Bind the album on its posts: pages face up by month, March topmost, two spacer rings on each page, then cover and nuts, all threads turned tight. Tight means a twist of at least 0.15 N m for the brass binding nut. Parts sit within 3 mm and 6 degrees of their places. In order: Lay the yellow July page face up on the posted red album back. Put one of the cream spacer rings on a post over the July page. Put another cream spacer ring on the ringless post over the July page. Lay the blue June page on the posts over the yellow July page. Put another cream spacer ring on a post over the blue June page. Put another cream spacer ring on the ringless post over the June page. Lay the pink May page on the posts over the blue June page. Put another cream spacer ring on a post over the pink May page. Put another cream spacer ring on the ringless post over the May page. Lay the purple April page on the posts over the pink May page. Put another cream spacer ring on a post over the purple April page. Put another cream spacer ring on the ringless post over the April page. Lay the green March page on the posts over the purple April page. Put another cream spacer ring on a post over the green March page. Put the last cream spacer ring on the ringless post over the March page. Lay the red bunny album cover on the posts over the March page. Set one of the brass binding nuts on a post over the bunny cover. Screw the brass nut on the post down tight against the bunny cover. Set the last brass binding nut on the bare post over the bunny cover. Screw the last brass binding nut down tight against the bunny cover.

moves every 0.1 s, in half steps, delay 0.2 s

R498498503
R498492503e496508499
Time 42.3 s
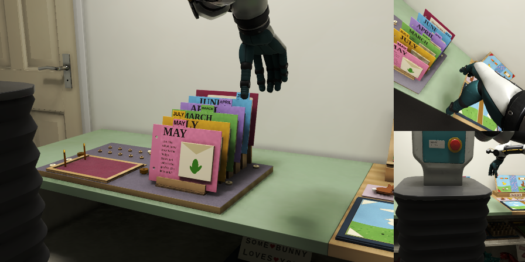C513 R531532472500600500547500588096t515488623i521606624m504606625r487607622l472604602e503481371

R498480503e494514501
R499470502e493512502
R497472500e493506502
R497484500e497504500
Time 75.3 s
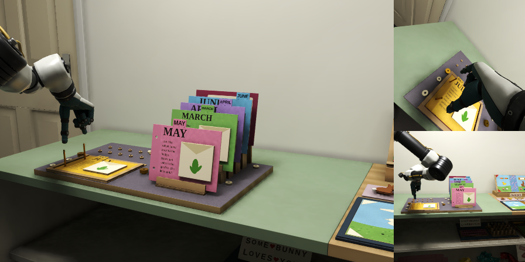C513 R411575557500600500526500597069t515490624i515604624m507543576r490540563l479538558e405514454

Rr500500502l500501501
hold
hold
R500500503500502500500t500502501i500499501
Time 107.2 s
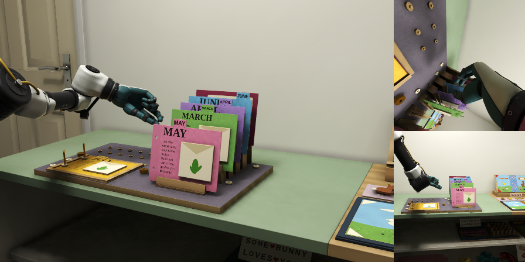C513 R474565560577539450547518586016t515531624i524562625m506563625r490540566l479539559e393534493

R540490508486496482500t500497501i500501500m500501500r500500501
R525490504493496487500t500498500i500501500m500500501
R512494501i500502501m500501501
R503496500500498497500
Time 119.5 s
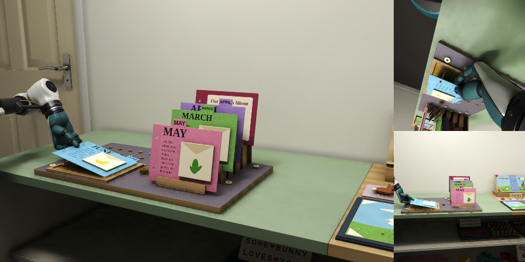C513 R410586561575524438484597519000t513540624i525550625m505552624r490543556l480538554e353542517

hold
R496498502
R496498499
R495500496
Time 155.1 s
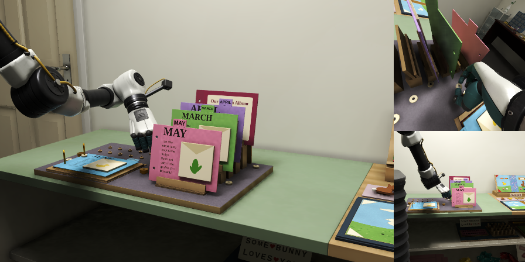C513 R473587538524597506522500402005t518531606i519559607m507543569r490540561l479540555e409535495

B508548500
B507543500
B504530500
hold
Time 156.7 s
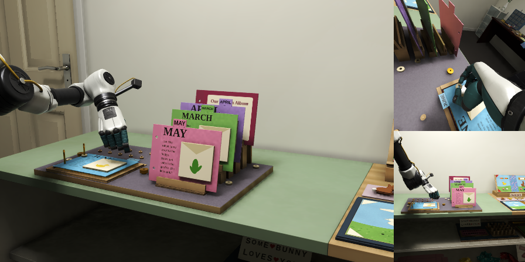C513 R451586547524597505522500402005t518531606i519559608m507543569r490541561l479540555e389535503

R474494498500478500500
R458494496500460500500
R445492496500444500500
R434494495500434500500
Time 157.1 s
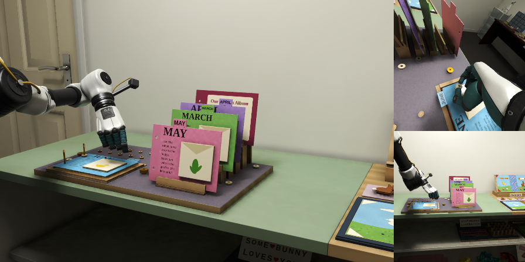C513 R448586547523597508531500405004t518532607i518559609m507543569r490541561l478540555e386537497

R430492497500430500500
R428492498501430498500
R428492498500430500500
R428492498500428500500
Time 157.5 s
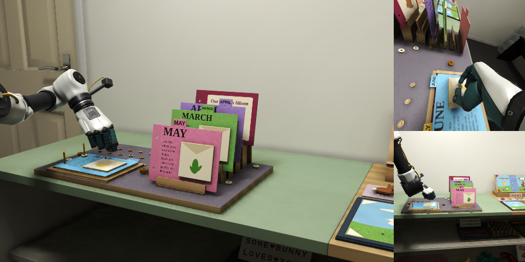C513 R435585546518597517568500427004t518532607i518559609m507543569r490541561l478540555e377541481

R431492498500428500500
R431494498500430500500
R433494499500432500500
R436494501500436500500
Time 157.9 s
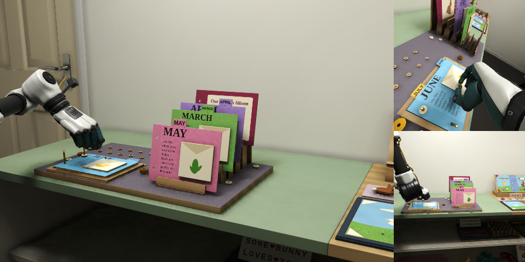C513 R422584546508597523594500466004t518532607i518559609m507543569r490541561l478540555e369540465

R443494502500444500500
R456494502502454501500
R466496502502464501500
R476496502500476500500
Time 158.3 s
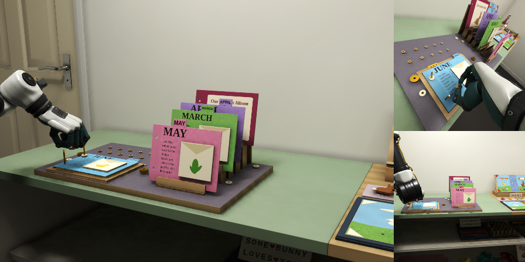C513 R410583546499597524600500506004t518532607i518559609m507543569r490541561l478540555e364537454

R483498502500486500500
hold
hold
R499498502500498500500
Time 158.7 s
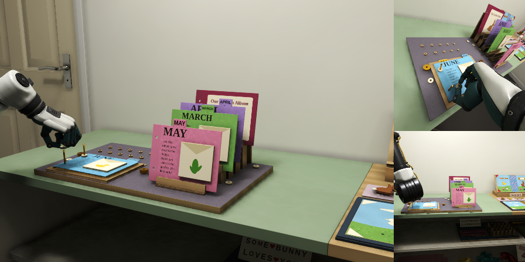C513 R406583546495597524598500521004t518532607i518559609m507543569r490541561l478540555e364536451

hold
R499498502500500500500
hold
hold
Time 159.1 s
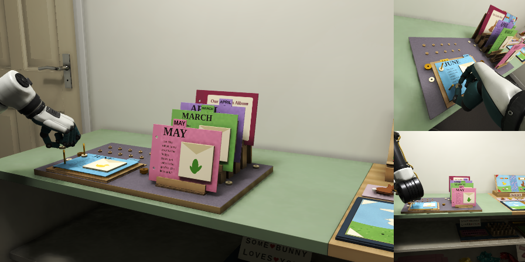C513 R405583546495597524597500523004t518532607i518559609m507543569r490541561l478540555e364536450

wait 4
R498498506
R494500511502500497500
R494502518505500496500
R491504521508500496500
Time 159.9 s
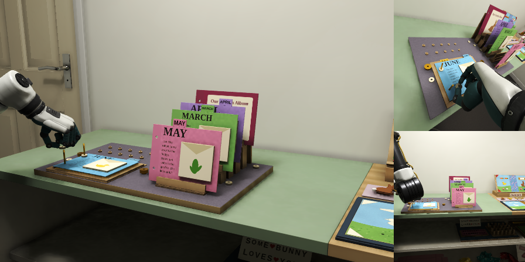C513 R405583546495597524598500522004t518532607i518559609m507543569r490541561l478540555e363536451

R495504519508500496500
R499506512
R501508506
R500510503
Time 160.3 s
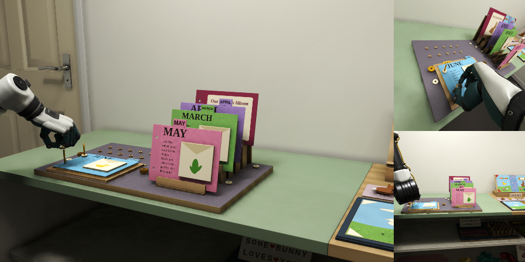C513 R405584550497596529598496522004t518532607i518559609m507543569r490541561l478540555e360538453

R499508502
R499506502
hold
hold
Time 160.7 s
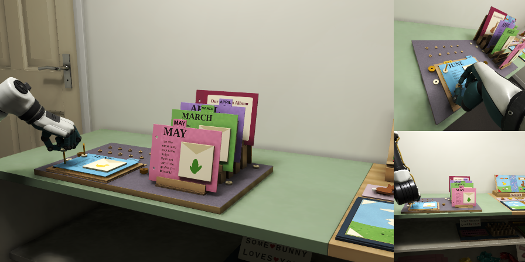C513 R405586550498596529598496522004t518532607i518559609m507543569r490541561l478540555e360538453

hold
hold
hold
R498498503t499501499i501496498
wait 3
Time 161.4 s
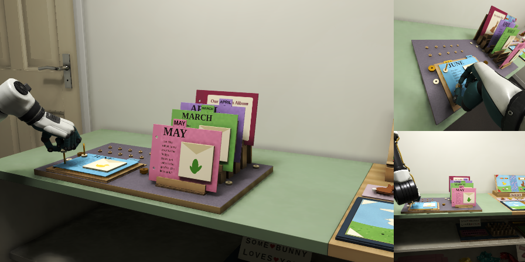C513 R405586550497596529598496522004t518532607i518559609m507543569r490541561l478540555e359538453

R498500503
hold
R498500503
R497502500
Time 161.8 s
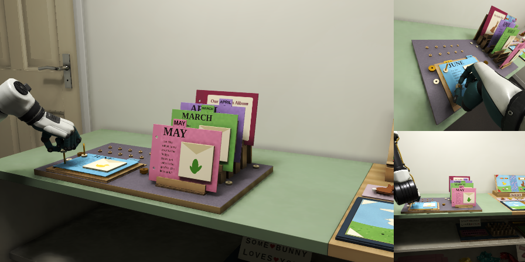C513 R405587550498596529598496522004t517532607i518559609m507543569r490541561l478540555e359538453

hold
R500504500
R499512502
R499520502
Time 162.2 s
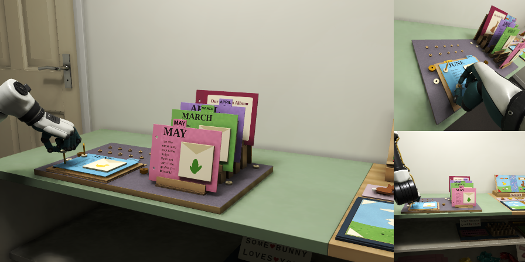C513 R405587550497596529598496522004t517532607i518559609m507543569r490541561l478540555e359538453

R498528503
R499532502
R498528503
R498518503
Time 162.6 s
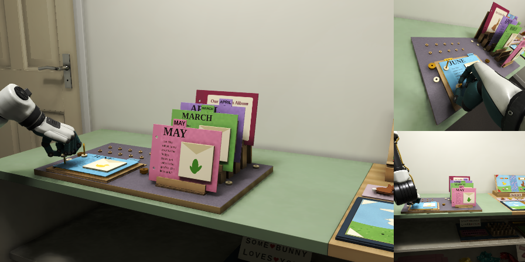C513 R405591550497596529598496522004t517532607i518559608m507543569r490541561l478540555e358539454

R498508503
hold
hold
Ri500497498
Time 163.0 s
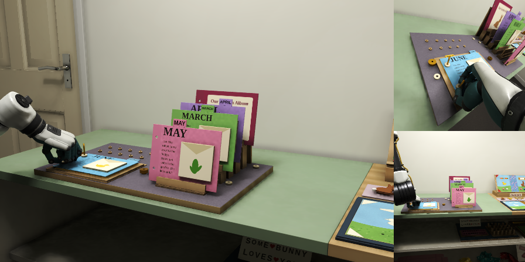C513 R405595550498596529598496522004t517532607i518559609m507543569r490541561l478540555e357539455

Ri500499500
Rt500499500i500501500
R499498502t500496500i500503500
Rt500494501i500505500
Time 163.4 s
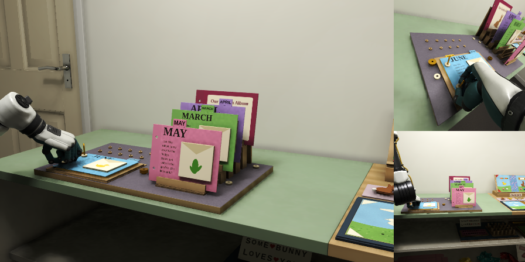C513 R405595550497596529598496522005t517532606i518560609m507543569r490541561l478540555e357539455

Rt500494500i499509499m500500503r500500502l500500502
Ri499507499m500500504l500499503
Rm500500504r500500503
R499496502m500500503l501499502
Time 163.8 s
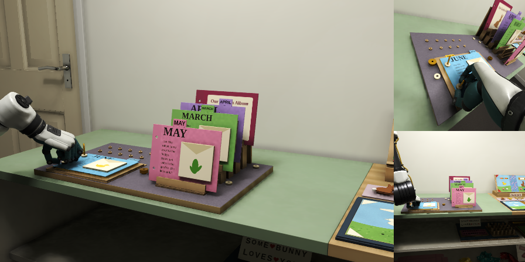C513 R405595550497596529598496522014t517526607i518566608m507543570r490541561l478540556e357539455

R499488502r500500502
R499476502r500500502l501500501
R499456502
R499444502r500499501l500500501
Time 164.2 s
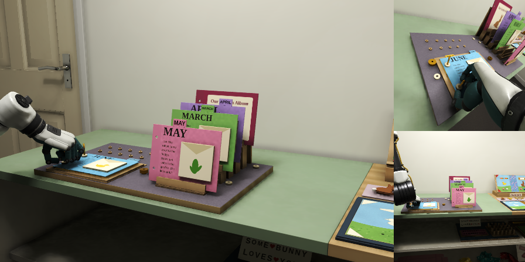C513 R405594550497596529598496522016t517525606i517569608m507543574r490541564l479539559e358539454

R498446503r500499501
R499460502
R499480502
R499492502
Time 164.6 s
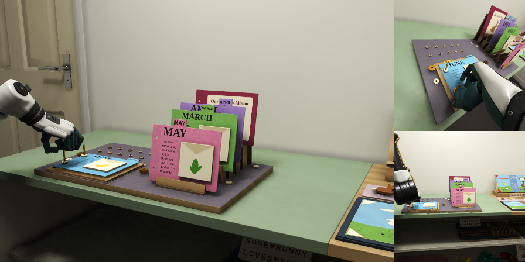C513 R405585550498596529598496522016t517525606i517569608m507543574r490540566l479539560e360538453

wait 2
Rt500500501i500501502m500500501
Rt501494509i500508511m499501512
Rt501482517i501522517m498510532
Rt501472516i504531514m499538547
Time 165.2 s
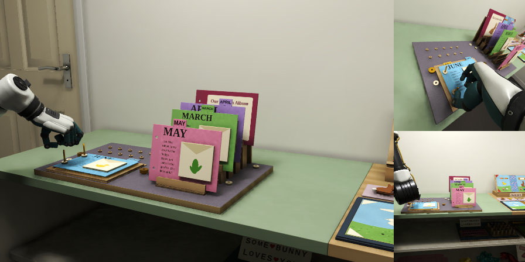C513 R405583550497596529598496522017t517525607i517570609m507543575r490540566l478539560e360538453

Rt500470508i505524506m500560538
Rt498481501i506511500m501545520
Rt497491499i504505499m502527502
Rt497496499m501512499
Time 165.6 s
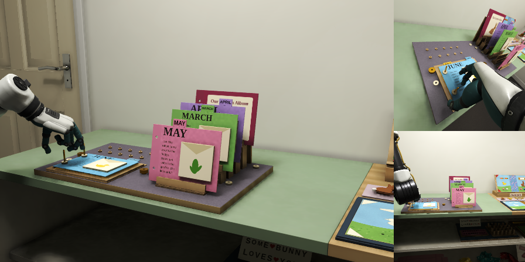C513 R405583550497596529598496522086t518494625i521602625m505588625r490540566l478539560e360538453

hold
Rt500501500i500501500m500499500
R503496500495498496500t500511501i500489500m500488500
R510494497489494494500t500516501
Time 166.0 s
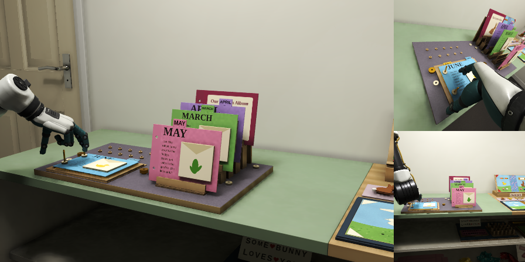C513 R405583550497596529598496522096t515488623i524604625m506606625r490540566l478539560e360538453

R522492491477488487500t500514501i500489500m500488500
R535490484464482478500t500512500i500489500m500488500
R544488478453476472500t500513500i500488500m500488500
R551486476450474470500t500513500i500489500m500488500
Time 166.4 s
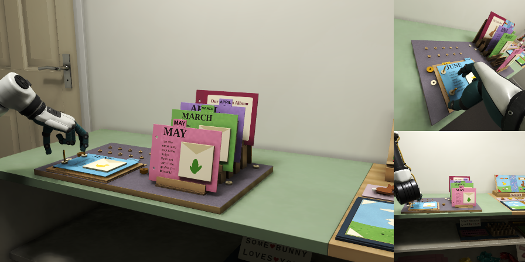C513 R408583548502598519596493527073t515504625i524591625m506591625r490540566l478539560e364538454

R555486474446474469500t500511500i500489500m500488500
R558488474444474467500t500509500i500488500m500488500
R562488475446472469500t500509500i500488500m500488500
R565488474447472467500t500509500i500487500m500488500
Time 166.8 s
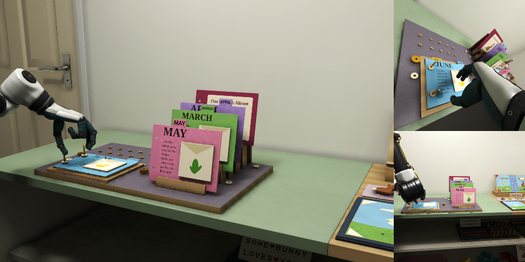C513 R419581542521597488588487546043t515518625i524576626m506576625r490540566l478539560e370538458

R571488473447472467500t500510500i500494500m500495500
R572490472447474467500t500504500i500495500m500495500
R575490472446474469500t500505500m500497500
R575490472446474469500t500503499i500496499m500497499
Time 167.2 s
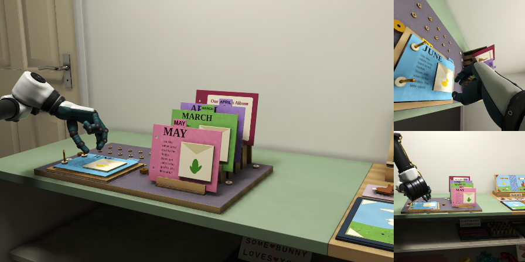C513 R433578535544581462575490566020t515529625i524564626m506564625r490540566l478539560e377536460

R576490473447472467500t501510497i499494498m500494498r500501498l500500498
R576492470449472468500t500501500i500499500m500499500r500501500l501500500
R570494471452474471500i500502501m500501501
R562494475457478474500r500500501
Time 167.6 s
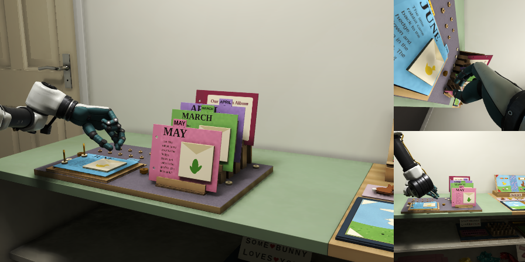C513 R449576529567553447561502579009t516535623i523558624m506559624r490540565l478539559e384533459

R551494479464482478500
R541494483471486483500
R530494487480490487500
R519494492486492492500
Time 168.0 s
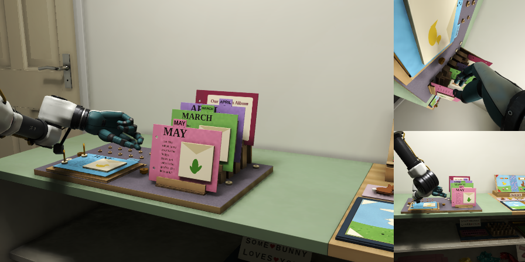C513 R461574524581526447551516585014t515532625i524561626m506561625r490541566l479539560e388529458

R510496497
hold
hold
hold
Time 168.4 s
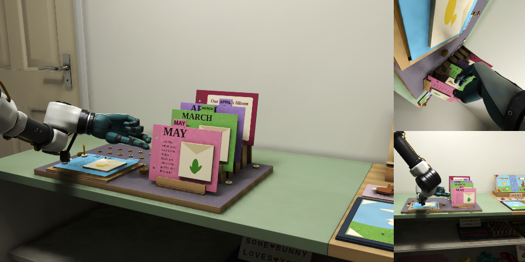C513 R465573522584517449548521585014t515532625i524561626m506561625r490541566l479539560e390528457

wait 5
R501498498
R508498496498500499500
R517500491
R525502487
R528504483
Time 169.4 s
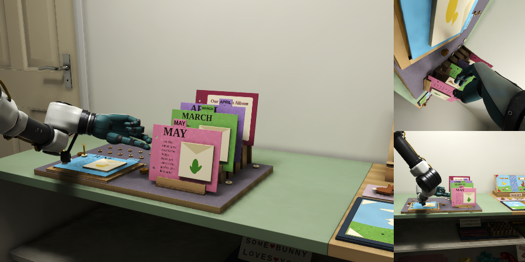C513 R466574521584517449548521585014t515532625i524561626m506561625r490541566l479539560e391527457

R525504484
R519500489
R510500493
hold
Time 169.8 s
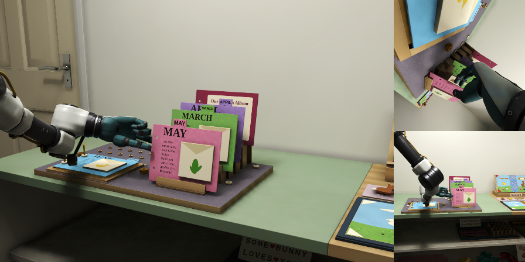C513 R471575518584517449548521585014t515532625i524561626m506561625r490541566l479539560e394525456

hold
hold
Rt500506500i500494500m500495500
hold
Rt500506500i500493500m500494500
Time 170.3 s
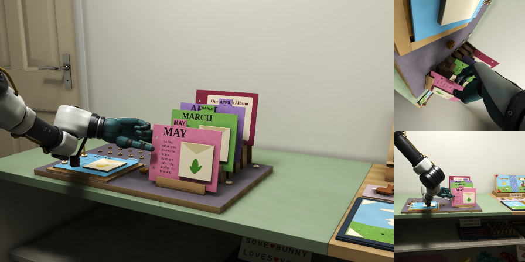C513 R472575517584517449548521585013t515533625i524561626m506561626r490541566l479539560e394525456

Rt500506500i500493500m500494500
Rt500505500m500494500
Rt500505498i499496498m500498498
Rt501515494i498492496m499495496r500500498l500500498
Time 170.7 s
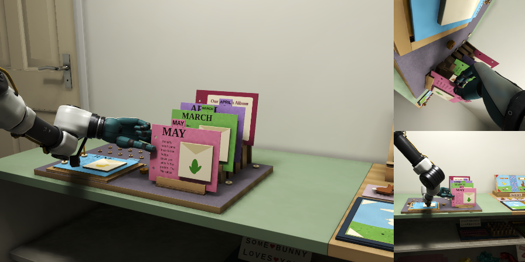C513 R472575517584517449548521585000t515539625i524554627m506553626r490541566l479539560e394525456

Rt503525488i497488494m499491494r500500497
R499496502t503528486i497488493m499490494l500500497
Rt503529487i496486494m499489495r500500497
Rt503528487i496486493r500500497l501501497
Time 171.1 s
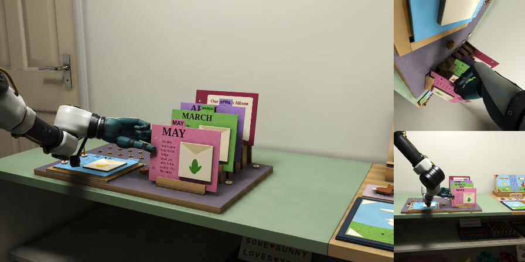C513 R472575517584517449548521585000t515541624i524552626m506552624r490541563l479539558e394525456

Ri496485493m500489495
Rr500500497l501501498
Rl500500498
hold
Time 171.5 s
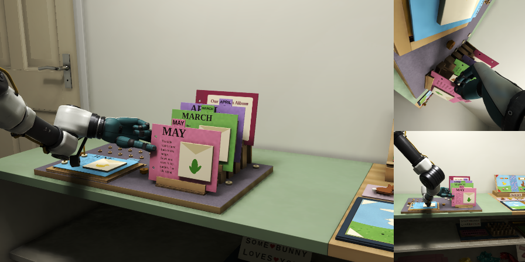C513 R472575517584517449548521585000t515541624i524552626m506552625r490541560l479540555e394525456

Rr500501497l500500498
hold
hold
R499494502r500501499l500501499
R500488503
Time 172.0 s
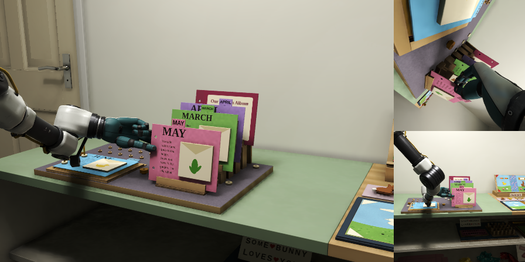C513 R472575517584517449548521585000t515541624i524552626m507552625r490541557l479540552e394525456

R498478506
R494470511r499501499l500501499
R480466520
R463464529
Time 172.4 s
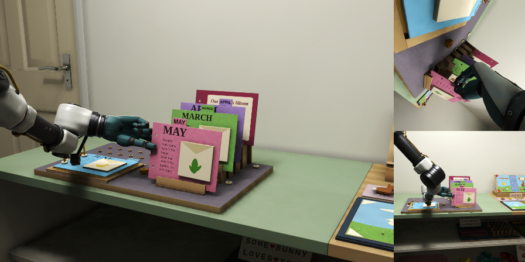C513 R473573518584517449548521585000t515541624i524552626m507552625r490542556l478541551e396523455

R441464541
R427464550
R417466555
R413468557
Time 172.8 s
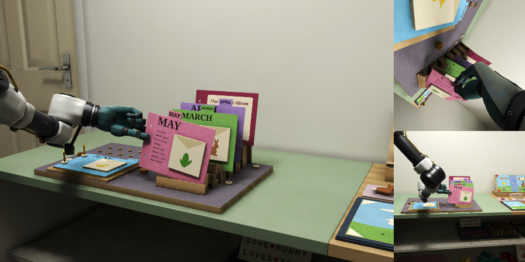C513 R465566524584517449548521585000t515541624i524552626m507552625r490543556l478542551e392527457

R411472558
R409478559
R408484561497500500500
R408488561496500502500
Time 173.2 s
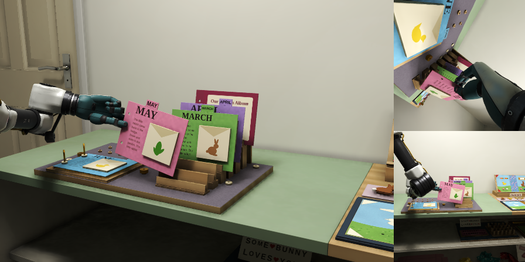C513 R448561534584517449548521585000t515541624i524552626m507553625r490543556l478542551e377538465

R417492555488498506500
R434496547479498511500
R454500538467498520500
R470502530457496527500
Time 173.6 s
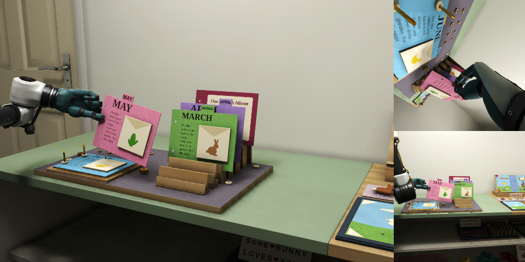C513 R432559545584517448547527584000t515541624i524552626m507553625r490543556l478542551e360545477

R479502524450496532500
R483502522447494533500
R486502522446494534500
R486504522444496533500
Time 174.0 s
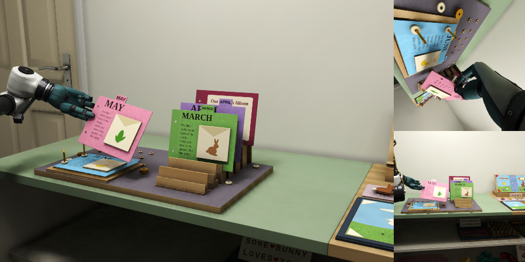C513 R426560551582517445537557573000t515541624i524552626m507553625r490543556l478542551e356546490

R480510523444496533500
R472520524446496534500
R459536524446496534500
R448552526447496533500
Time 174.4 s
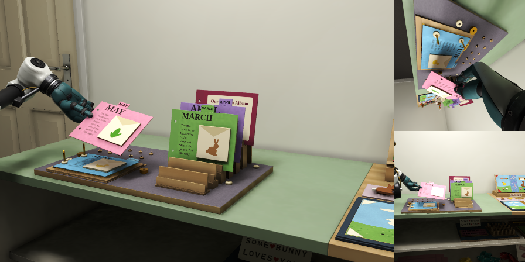C513 R423562555580514442519586547000t515541624i524552626m507553625r490543556l478542551e356545504

R439568527449496531500
R441572525455496529500
R459558517470498520500
R481540505
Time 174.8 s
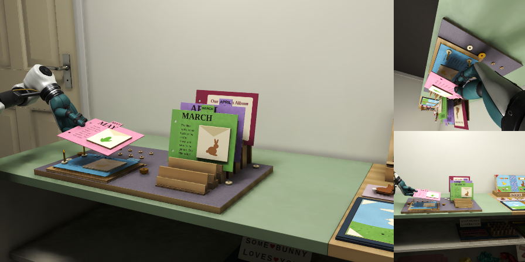C513 R413573560579511440497599515000t515541624i524552626m507553625r490543556l478542551e352541518

R494520501
hold
R498498499
hold
